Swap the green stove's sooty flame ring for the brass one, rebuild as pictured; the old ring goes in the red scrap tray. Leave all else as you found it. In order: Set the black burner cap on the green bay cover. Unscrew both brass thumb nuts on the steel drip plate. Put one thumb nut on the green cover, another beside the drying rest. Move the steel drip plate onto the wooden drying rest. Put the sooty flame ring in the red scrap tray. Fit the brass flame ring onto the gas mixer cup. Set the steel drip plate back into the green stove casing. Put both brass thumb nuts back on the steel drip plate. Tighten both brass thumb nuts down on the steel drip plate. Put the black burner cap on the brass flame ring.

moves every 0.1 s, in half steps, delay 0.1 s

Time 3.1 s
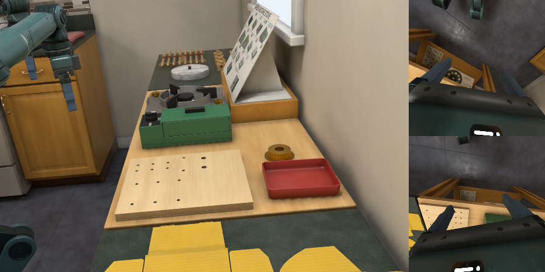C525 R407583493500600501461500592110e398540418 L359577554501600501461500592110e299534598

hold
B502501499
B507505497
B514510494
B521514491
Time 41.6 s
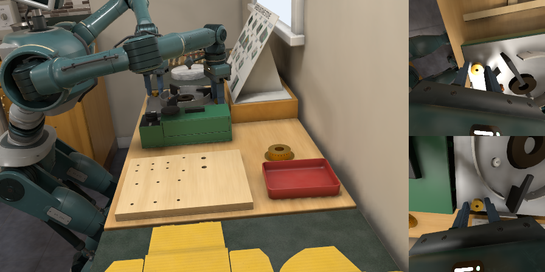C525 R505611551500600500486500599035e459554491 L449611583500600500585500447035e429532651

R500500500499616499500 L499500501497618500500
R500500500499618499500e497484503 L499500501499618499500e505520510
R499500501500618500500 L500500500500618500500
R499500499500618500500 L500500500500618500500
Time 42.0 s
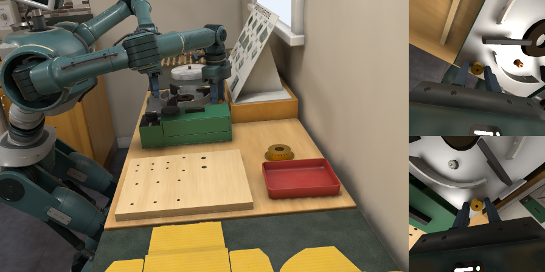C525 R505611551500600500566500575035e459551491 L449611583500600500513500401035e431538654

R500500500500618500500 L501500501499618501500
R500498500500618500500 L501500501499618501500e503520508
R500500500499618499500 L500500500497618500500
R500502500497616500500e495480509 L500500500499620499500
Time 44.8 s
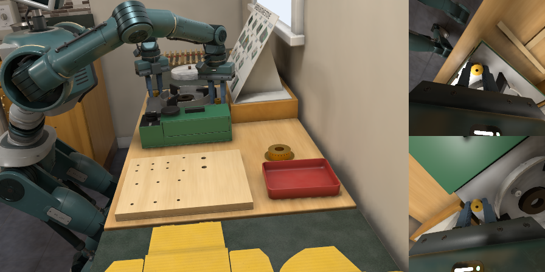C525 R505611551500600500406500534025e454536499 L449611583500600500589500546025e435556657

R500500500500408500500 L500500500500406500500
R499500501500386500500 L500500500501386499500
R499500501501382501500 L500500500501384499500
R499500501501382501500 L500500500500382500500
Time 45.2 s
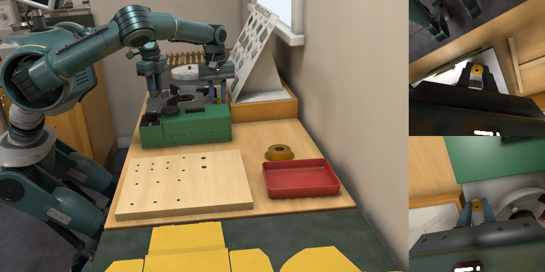C525 R505611551500600500405500468024e456540496 L449611583500600500540500592024e434553657

R497500500501382501500 L500500500500382500500e496482499
R497500500501382501500 L500500500501382499500
R497498500501382501500e504512493 L500500500503382500500
R497498500501382501500 L500500500503382500500
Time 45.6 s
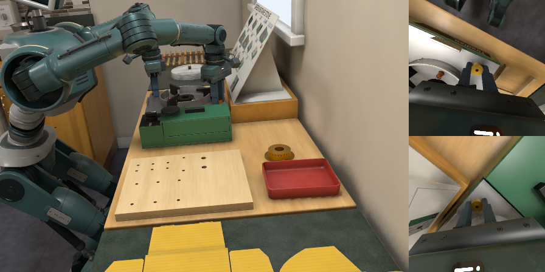C525 R505611551501600500464500407024e457543494 L449611583500600500456500590024e433550657

R497498500501384501500 L500498500501382499500
R497498500501384501500 L500498500500382500500e496482499
R499498499500382503500 L500498500500382500500
R499498499500382503500 L500498500503382500500
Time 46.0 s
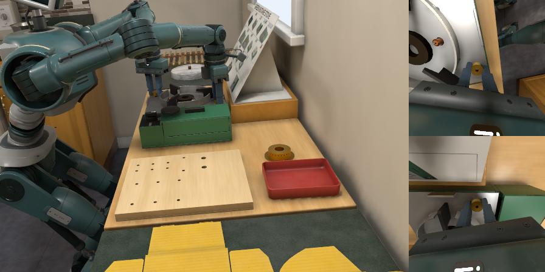C525 R505611551501600500548499412024e458546493 L449611583500600500403500524024e433547656

R499498499500382503500 L500498500503380500500e496476493
R499498499501382501500 L500498500501380499500
R499498499501382501500e501508496 L500498500501382499500
R499498499500382503500 L500498500501382499500
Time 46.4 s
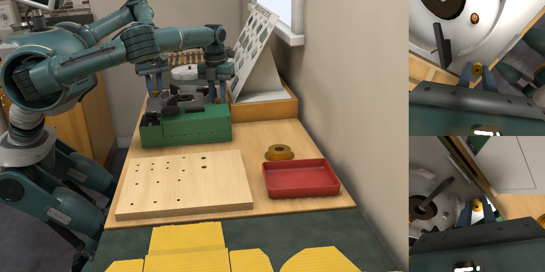C525 R505611551501600500598499480024e458549491 L449611583500600500420500440024e432542655

R500498497500382503500 L500498500501382499500
R500498497500382503500 L500498500503382500500e495474490
R501498499500384503500 L500498500503382500500
R501498499501384501500 L500498500503382500500
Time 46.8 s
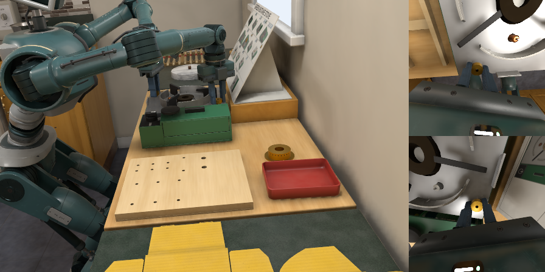C525 R505611551501600500578500562024e459552491 L449611583500600499494499400024e430538654

R501498499500382500500 L500498500503382500500e494472486
R501498499500382500500 L500498500503382500500
R501498499500382500500 L500498500503382500500
R501498499500382500500e501502501 L501498499501382501500e491468483
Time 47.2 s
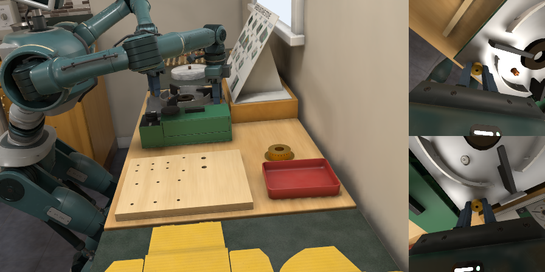C525 R504611551500600500503500600024e459554490 L449611583500600499573499431024e429532652

R501498499501390501500 L501498499501390501500
R501498501500432500500 L500498500501430501500
R501498501500474500500 L500498500501474501500
hold
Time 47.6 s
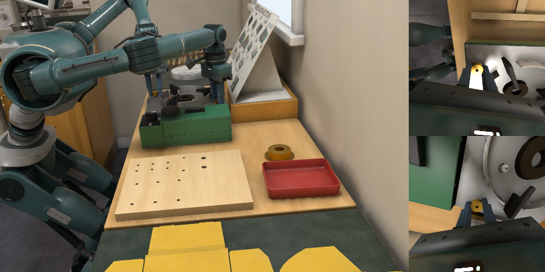C525 R504611551500600500443500582024e459555490 L449611583500600500599499488024e428528650

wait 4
L499496499
hold
hold
R501498501500502500511 L499496499500500500511
hold
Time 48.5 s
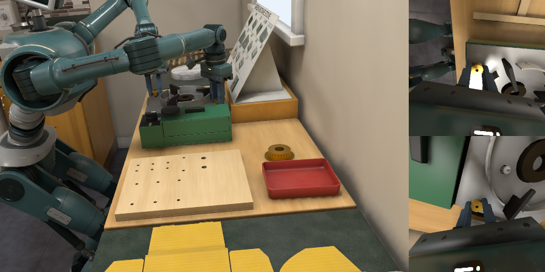C525 R505611551500600500443500582026e459555490 L449611583501600500599499488028e428528650

R500498500 L500498500
hold
R500500500500526500500 L500502500501524501500
R500500500500572500500 L499500501501566501500
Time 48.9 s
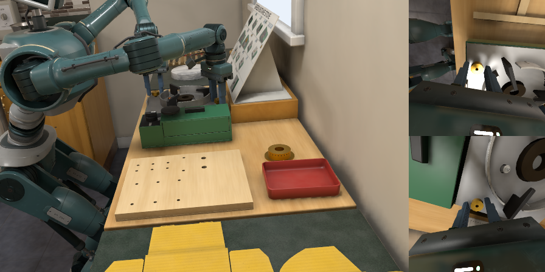C525 R505611551500600500449500586035e459554490 L449611583500600500598500482035e428528650

R500500500500604500500 L499500501499596501500
R500500500500614500500 L500500500499606501500
R500500500500616500500e499486504 L500502500500608500500
R500500500500618500500 L500500500499608499500
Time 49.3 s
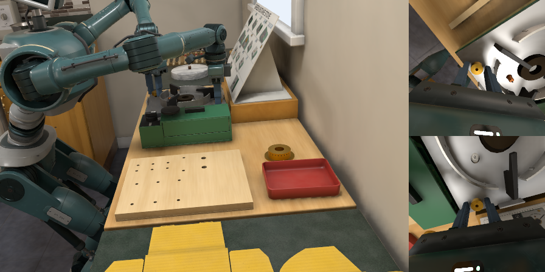C525 R505611551500600500527500596035e459553491 L449611583500600500560500420035e430534652

R499500501500618500500 L499500501497610500500e505520510
R499500501499616501500 L499500501499610501500
R500500500499616499500 L500500500500608500500
R500500500499616499500 L500500500500608500500
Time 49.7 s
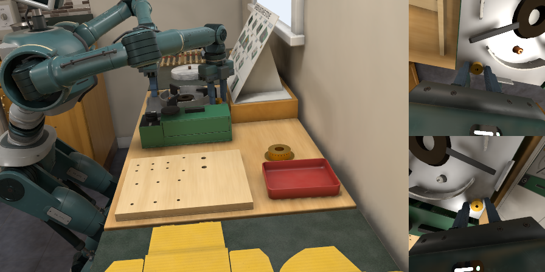C525 R505611551500600500586500552035e459551491 L449611583500600500493500400035e431538654

R499500499500616500500 L500500500500608500500
R499500499500618500500 L501500501499608501500e503516506
R500500500500618500500e496484504 L501500501499608501500
R501500501500616500500 L500500500497608500500
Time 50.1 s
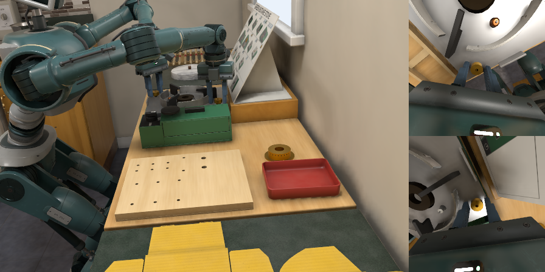C525 R504611551500600500591500458035e458548492 L449611583500600500417500444035e432543655

R500500500499616501500 L500500500499608499500
R500500500497616500500 L500500500500608500500e504514501
R500498500499616499500 L500500500500608500500
R499500501499616499500 L501500499499608501500
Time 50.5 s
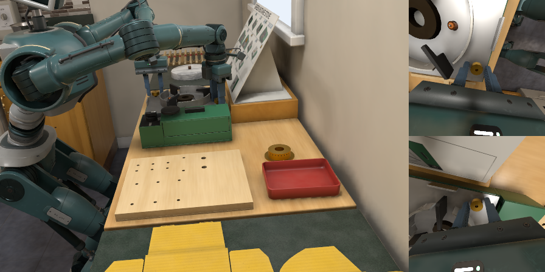C525 R505611551500600500527500404035e457545493 L449611583500600500402500520035e433547656

R499502499500618500500e495480509 L501500499499608501500e504514501
R500500500500618500500 L503500500500608500500
R500498500499616501500 L500500500500610500500
R500500500497616500500 L500502500499610501500e503514503
